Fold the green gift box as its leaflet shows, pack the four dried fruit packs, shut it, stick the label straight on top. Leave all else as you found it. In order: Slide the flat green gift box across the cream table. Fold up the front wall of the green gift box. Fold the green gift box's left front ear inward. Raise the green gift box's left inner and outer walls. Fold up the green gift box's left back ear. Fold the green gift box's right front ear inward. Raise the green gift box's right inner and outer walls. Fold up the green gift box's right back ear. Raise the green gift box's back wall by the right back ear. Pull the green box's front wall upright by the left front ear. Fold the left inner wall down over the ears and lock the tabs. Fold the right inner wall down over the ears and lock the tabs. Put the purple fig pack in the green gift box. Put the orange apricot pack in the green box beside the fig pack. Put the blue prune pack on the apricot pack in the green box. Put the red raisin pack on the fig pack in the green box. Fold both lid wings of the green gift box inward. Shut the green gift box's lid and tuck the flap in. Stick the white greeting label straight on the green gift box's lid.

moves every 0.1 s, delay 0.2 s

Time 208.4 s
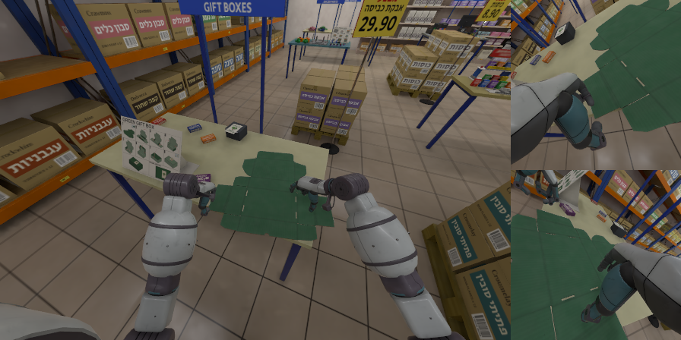C545 R548660362493599508440489579068t521498653i521618654m509555592e604643237 L446666356498599484487484402025t524474633i525410635m509446593e427659241 E508545

R485503511498481497500 L544503477518507495500e475496452
R485504511498481498500 L546504477518507495500e486496451
R486506511498481498500 L545505477517507494500e498497450
R485504511498481498500 L545504478517506494500e506496450
R485504511498482498500 L544504478518506495500e494493457
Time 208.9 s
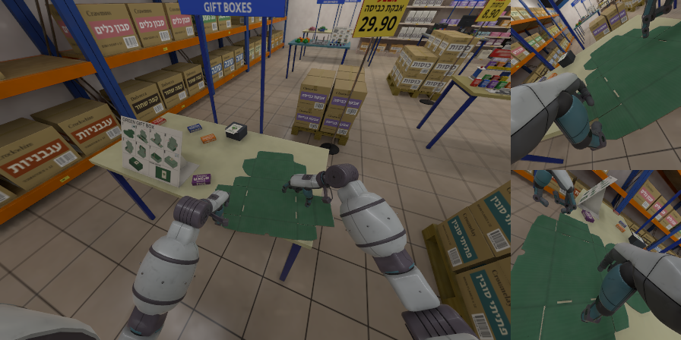C545 R542662366496600504419494558068t521498653i521618654m509555592e605638251 L465667348504599510478511403025t524474633i525410635m509446593e415658220 E508545

R485505510498482498500 L545505478518506495500e493492460
R486507510498482498500 L544506478518507495500e500492461
R488511509499485498500 L545505478518507494500e501492466
R493518506499489498500 L542505479516506495500e497492473
R497522502 L528504485511504497500e496495485
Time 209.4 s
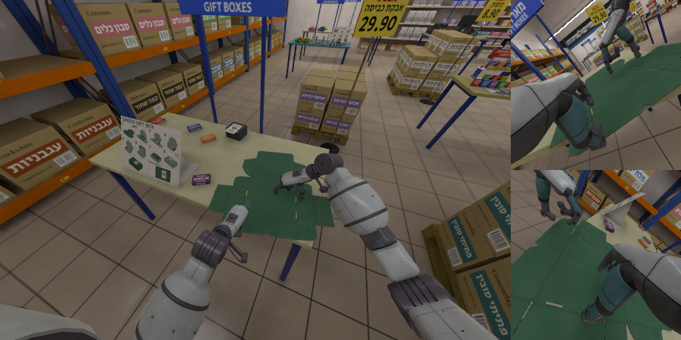C545 R535665371499600501404499529068t521498653i521618654m509555592e601633266 L488669338514592538470540413025t524474633i525410635m509446593e416655199 E508545

R500519501500498500500 Le498498494
R502520499 L502502499501501499500
R502517500
R501510501
R501510500
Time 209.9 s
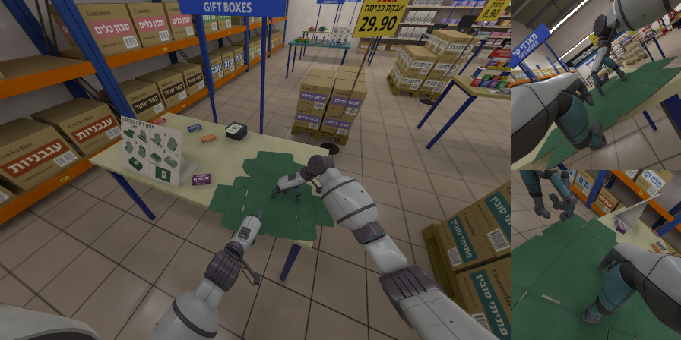C545 R533674373500600500402500519068t521498653i521618654m509555592e598633269 L499670333520584551468555423025t524474633i525410635m509446593e415653192 E508545

hold
hold
hold
hold
hold
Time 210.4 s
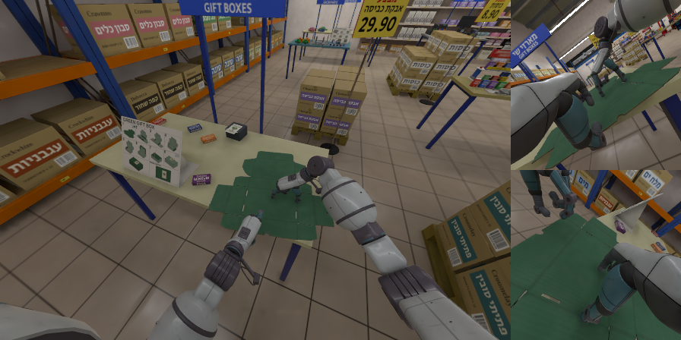C545 R533675374500600500402500519069t522497653i521618654m509555592e598633269 L499670333521584550468555423025t524474633i525410635m509446593e415653193 E508545

Ri501501501 L500499503
L500499504
Rt499501499i501501500
Rt499501500i500502500
Rt499508501i500494501m500500499
Rt500515501i501487501m500499496
R501512500t500512502i501489501 L501505501t500499500i500501500
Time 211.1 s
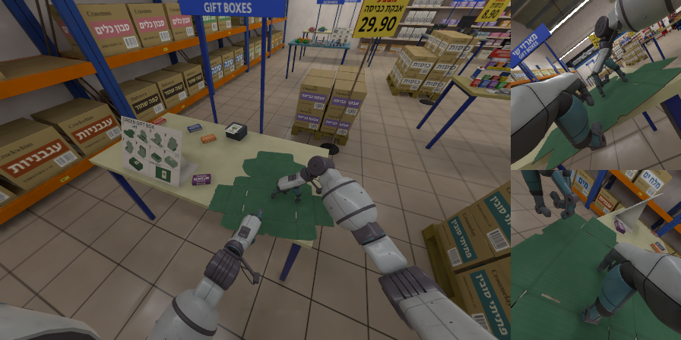C545 R533675373499600500402499519068t522497653i521618655m509555592e598633269 L499670334521584551468555423025t524474633i525410635m509446593e414653194 E508545

R502515500t500513501i501488501m500500496 L501514501t500497499i500504499m500500499
R503517499t500509501i501492501m500500496 L502523501t500499500i500501500m499500500
Rt499506501i500494501m500500496 L502526502
Rt499504501i500496501m500500496 L502524506m500500501
R503518500t500502500i501497500m500500496 L503519513
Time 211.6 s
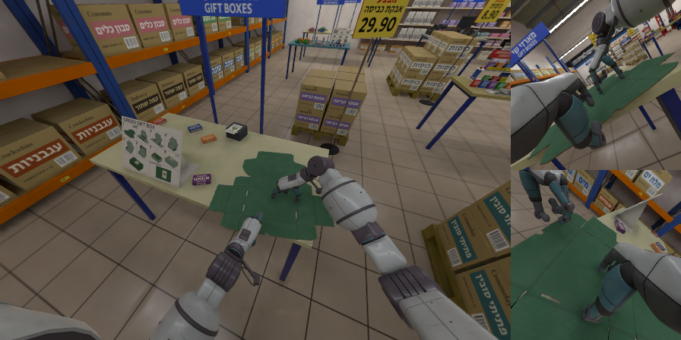C545 R533675374500600501402500519065t522500653i521617655m509554586e598633270 L500676334521584550468555423023t524472633i525412635m508446592e416653193 E508545

Rm500501499 L504511521
Rt500504501i501494501 L505505525
Rt500503501i501495501m500501500 L504498522499500500500
Rt500502500i500496501 L502491513498500500500
Rt499501500i500498501m500500501 L501485506497500501500
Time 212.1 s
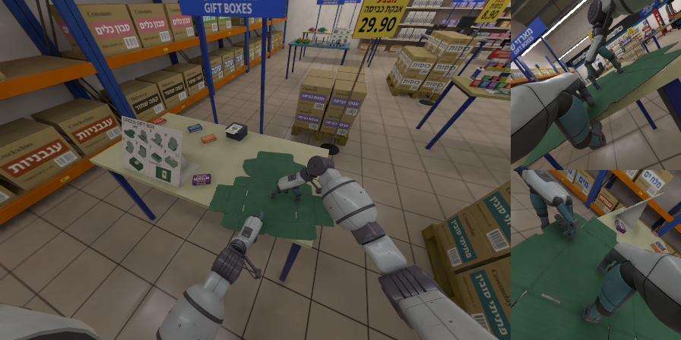C545 R533675374500600500402500519066t522500654i521617655m509555583e598633270 L501683341521584551468555423023t524472633i525411635m508446593e419655198 E508545

Rt499500500m500499503 L501482503496500502500
Ri500499500m500499504 L501479506496500502500
Rm500499504 L502477509495500502500
Rt500502500i501496500m500500502 L503475513496500501500t500498499
Rt499501500i500497500 L503475517497500501500t500497498
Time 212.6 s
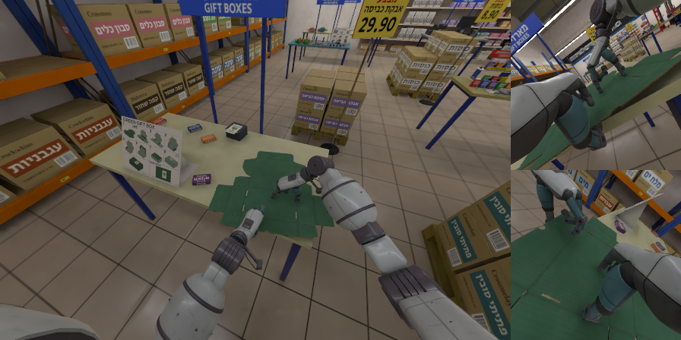C545 R533674374500600500402500519065t522500654i521617655m509554586e598633270 L501675343519587546467550420025t524474634i525411635m509446593e417656205 E508545

Ri500498501m500500499 L504477521
Rt499500500 L504480527t500496497
Ri500499501m500500501 L505485531t500495497
Ri501499500 L506493535498500500500
Rt499498500m500500502 L506501536496500501500t499495497
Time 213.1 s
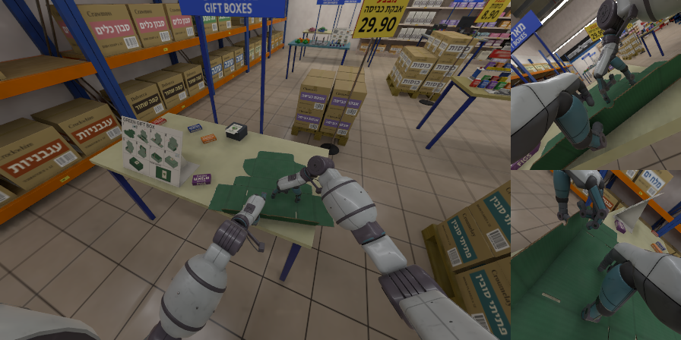C545 R533675374500600500402500519065t522501654i520618655m509554587e598633270 L503664352518588544466547419026t525475634i525411635m508446593e418658218 E508545

Rm500500502 L506509535493500503500
L505514532491500504500
Rm500500502 L505519528490500504500t499497500
L504518523491500503500
L503517515493500503500
